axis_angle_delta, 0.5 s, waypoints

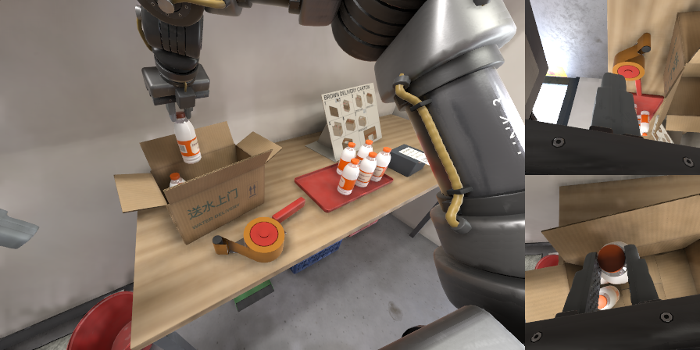R 615 36 312, 57 20 -80, 33 -94 -1, 25. L 319 191 299, -1 -50 -87, 100 -1 -1, 0. Base. Head -17 38. Camera 133 -26 466, 76 -23 -61, -30 -96 0

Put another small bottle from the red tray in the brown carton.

right position: 0.0 0.1 -10.1; rotation: -0.06 -0.98 0.18 0.1; gripper: 0.0
left position: -0.1 0.1 0.0; rotation: -0.58 -0.81 0.05 0.1
base: 0.0 0.0 0.0
